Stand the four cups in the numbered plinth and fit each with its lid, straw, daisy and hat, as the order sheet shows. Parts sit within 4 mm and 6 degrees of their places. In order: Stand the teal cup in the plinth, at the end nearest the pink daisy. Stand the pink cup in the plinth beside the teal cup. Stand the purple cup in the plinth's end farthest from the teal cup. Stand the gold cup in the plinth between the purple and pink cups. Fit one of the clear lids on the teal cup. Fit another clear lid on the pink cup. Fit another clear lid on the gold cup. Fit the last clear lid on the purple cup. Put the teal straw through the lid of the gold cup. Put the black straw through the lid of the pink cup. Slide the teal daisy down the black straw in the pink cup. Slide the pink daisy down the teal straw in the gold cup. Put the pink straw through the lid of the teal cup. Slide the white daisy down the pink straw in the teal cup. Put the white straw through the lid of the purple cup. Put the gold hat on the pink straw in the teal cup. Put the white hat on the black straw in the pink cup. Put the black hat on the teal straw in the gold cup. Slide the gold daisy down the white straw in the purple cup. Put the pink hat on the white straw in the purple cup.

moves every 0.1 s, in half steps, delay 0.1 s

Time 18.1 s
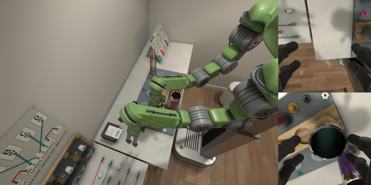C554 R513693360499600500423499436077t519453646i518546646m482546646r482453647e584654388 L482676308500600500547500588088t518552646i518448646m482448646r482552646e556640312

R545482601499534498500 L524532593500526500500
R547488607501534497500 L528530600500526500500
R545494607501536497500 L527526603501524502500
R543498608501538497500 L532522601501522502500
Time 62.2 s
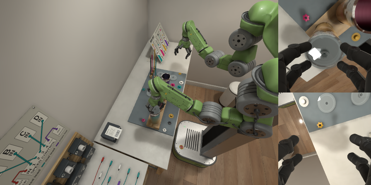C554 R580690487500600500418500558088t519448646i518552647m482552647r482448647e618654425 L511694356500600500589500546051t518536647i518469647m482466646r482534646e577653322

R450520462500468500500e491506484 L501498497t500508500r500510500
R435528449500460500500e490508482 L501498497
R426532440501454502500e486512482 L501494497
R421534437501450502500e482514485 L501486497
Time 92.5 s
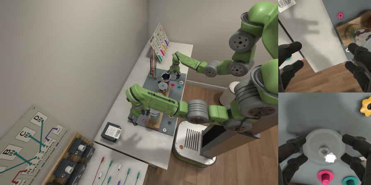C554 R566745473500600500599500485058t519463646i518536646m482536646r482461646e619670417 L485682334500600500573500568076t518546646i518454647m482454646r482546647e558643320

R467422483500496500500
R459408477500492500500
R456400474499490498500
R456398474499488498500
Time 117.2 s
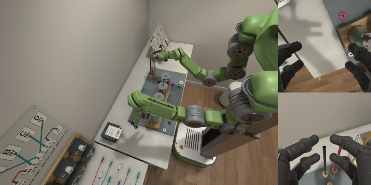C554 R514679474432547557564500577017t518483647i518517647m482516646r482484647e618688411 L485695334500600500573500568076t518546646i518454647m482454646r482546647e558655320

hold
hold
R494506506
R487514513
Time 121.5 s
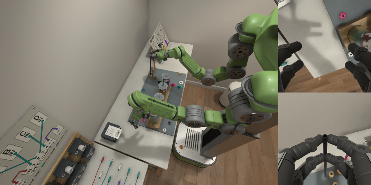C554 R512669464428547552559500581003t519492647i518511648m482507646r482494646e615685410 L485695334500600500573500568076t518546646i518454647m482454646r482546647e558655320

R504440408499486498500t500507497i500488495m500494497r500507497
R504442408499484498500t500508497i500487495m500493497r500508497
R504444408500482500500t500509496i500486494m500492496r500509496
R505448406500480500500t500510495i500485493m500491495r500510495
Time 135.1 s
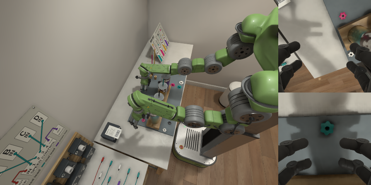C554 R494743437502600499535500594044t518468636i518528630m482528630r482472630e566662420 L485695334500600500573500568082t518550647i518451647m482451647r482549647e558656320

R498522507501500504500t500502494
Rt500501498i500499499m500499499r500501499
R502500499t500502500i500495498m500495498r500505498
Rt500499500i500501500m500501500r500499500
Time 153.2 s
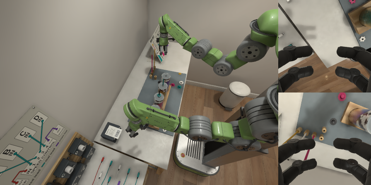C554 R534670473500600500501500400024t518480631i518520630m482520630r482480630e588630423 L482688317500600499584500554031t518524629i518476629m482476629r482524629e555646300

Rt500502500 L482546529501558502500t500502501i500498502m500498502r500502502
Rt500503500 L486542528501560502500t500502501
Rt500500499i500497499m500498499r500502499 L490538526501562502500
Rt500502498i500494498m500495498r500505498 L492534521501562502500
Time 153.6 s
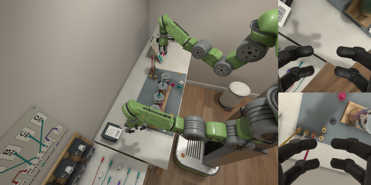C554 R534670473500600500501500400018t518482631i518517630m482516630r482484630e588630423 L478697323500600500599500514034t518526631i518475631m482475630r482525631e552652303

Rt500499500i500499500m500499500r500501500 L493532517501562502500i500499500m500499500r500501500
Rt500502499i500498499m500497499r500503499 L493532517500564500500
Rt500501501i500503501m500503501r500497501 L493534519500564500500
Rr500497501 L493534519501562502500
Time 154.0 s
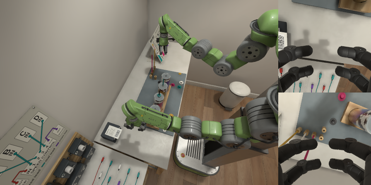C554 R534670473500600500501500400015t518483630i518514629m482514629r482486629e588630423 L477703327500600499597500474036t518526631i518474631m482474631r482526631e550655305

L494536521503562501500
Ri500501501m500501501 L495536523502562499500
L495536525500562500500
L496538527501564502500
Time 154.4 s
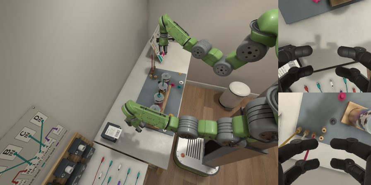C554 R534670473500600500501500400017t518484630i518516630m482517630r482484630e588630423 L475711332500600500576500435036t518526631i518474631m482474631r482526631e548658307

L496540527501564502500
L498540528501562502500
L503542530501562502500
L506544532501562502500
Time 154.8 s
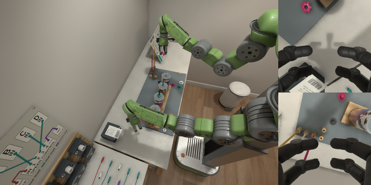C554 R534670473500600500501500400017t518484630i518516631m482517631r482483630e588630423 L474720338500600500539500408036t518526631i518474631m482474631r482526631e547661310

L508544533501562502500
L513544534500562500500
L515544535502564499500
L518546536503564501500
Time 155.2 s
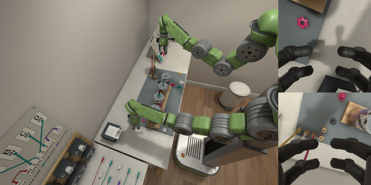C554 R534670473500600500501500400017t518484630i518516631m482517631r482483630e588630423 L476730345500600500494500400036t518526631i518474631m482474631r482526631e546662313

L521548539501562502500
L523548545501562502500
L525546546501560502500
L527544544500554500500
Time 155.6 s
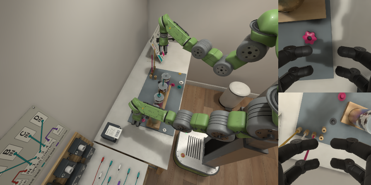C554 R534670473500600500501500400017t518484630i518516631m482517631r482483630e588630423 L480740354500600500451500413036t518526631i518474631m482474631r482526631e547663317

L524536541500546500500
L519524532503532501500
L515514520503518501500
L509504508503508501500
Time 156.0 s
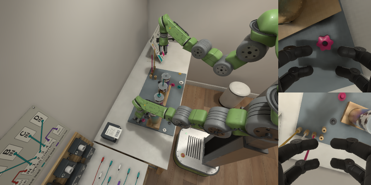C554 R534670473500600500501500400017t518484630i518516631m482517631r482483630e588630423 L484748363500600500427500432036t518526631i518474631m482474631r482526631e547662323

L503498501
L501498497500500500500
hold
hold
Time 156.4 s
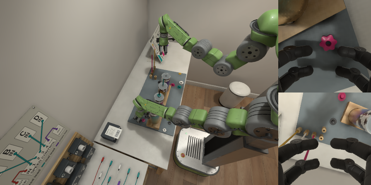C554 R534670473500600500501500400017t518484630i518516631m482517631r482483630e588630423 L484748364500600500426500433036t518526631i518474631m482474631r482526631e547662323

hold
hold
R503498495 L503498495
R502498493 L501498491
hold
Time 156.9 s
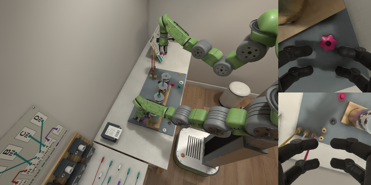C554 R534670473500600500501500400017t518484630i518516631m482517631r482483630e588630423 L484748363500600500426500433036t518526631i518474631m482474631r482526631e547662323

hold
hold
L501498497
L500504494500490500500
L499512492500482500500
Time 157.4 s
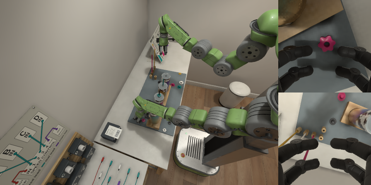C554 R534670473500600500501500400017t518484630i518516631m482517631r482483630e588630423 L484748363500600500427500432036t518526631i518474631m482474631r482526631e546662323

L499518492500484500500
L502522493
L503518495
L503512497
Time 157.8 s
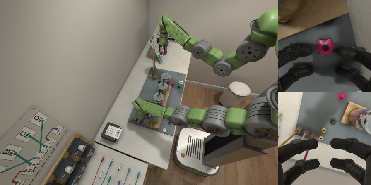C554 R534670473500600500501500400017t518484630i518516631m482517631r482483630e588630423 L484752362500600500433500426036t518526631i518474631m482474631r482526631e545661323

hold
hold
hold
hold
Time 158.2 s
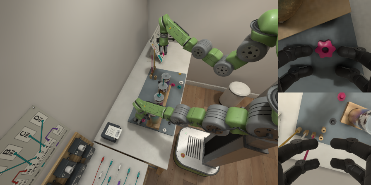C554 R534670473500600500501500400017t518484630i518516631m482517631r482483630e588630423 L483753362500600500433500426035t518526631i518474630m482474630r482526630e544660324

Lt500494500i500505500m500505500r500495500
Lt500489500i500511500m500511500r500489500
Lt500498499i500503499m500502499r500498499
L505502496t500498499i500504498m500504498r500496498
hold
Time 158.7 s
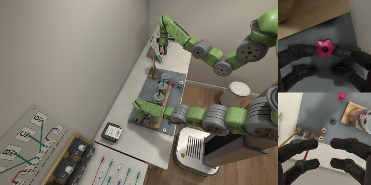C554 R534670473500600500501500400017t518484630i518516631m482517631r482483630e588630423 L483753362500600500433500426024t518520630i518479630m482481630r482519630e544660324

Lt500498500i500503499m500503499r500497499
Lt500498500i500503500
Lt500498500i500504500m500502500r500498500
Lt500497500m500502500r500498500
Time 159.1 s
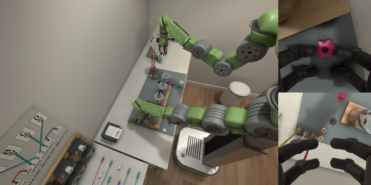C554 R534670473500600500501500400017t518484630i518516631m482517631r482483630e588630423 L483753362500600500433500426024t518520629i518480629m482483628r482517628e544660324

L505496496i500505499m500502500r500498500
L503488497t500496499m500502500r500498500
L497470497
L487450498t500498499i500503499m500499501r500501501
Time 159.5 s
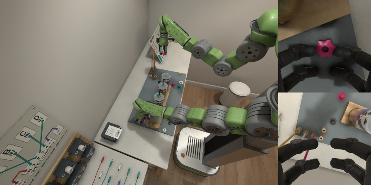C554 R534670473500600500501500400017t518484630i518516631m482517631r482483630e588630423 L484752362500600500433500426023t518519630i518480630m482485628r482515628e545661323

L477430501
L471412507500498500500e483478506
L475402521t500497499i500504499e481472514
L488402533m500501500r500499500e484466522
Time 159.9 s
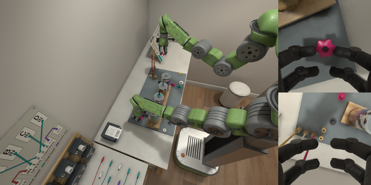C554 R534670473500600500501500400017t518484630i518516631m482517631r482483630e588630423 L478737363500600500433500425023t518519630i518480630m482484629r482516629e543658324

L506406551t500496499i500506498m500502499r500498499e491466530
R503498497 L527416563i500507497m500503499r500497499
L543426570t500495498
L554434571
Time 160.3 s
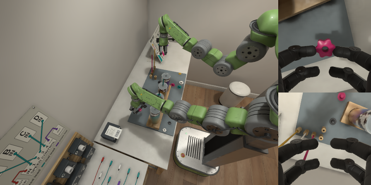C554 R534670473500600500501500400017t518484630i518516631m482517631r482483630e588630422 L480718375500600500434500425022t518519631i518480630m482486628r482514628e544653330

L561438571
L562438570
L563436566
L564434561
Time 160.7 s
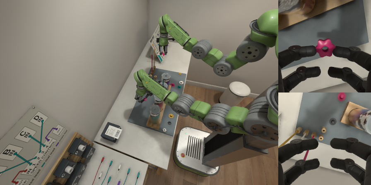C554 R534670473500600500501500400017t518484630i518516631m482517631r482483630e588630422 L491707388499600500433500425022t518519630i518480630m482487628r482513628e548650335

L564430555
L565426553
L566428550
L569430551
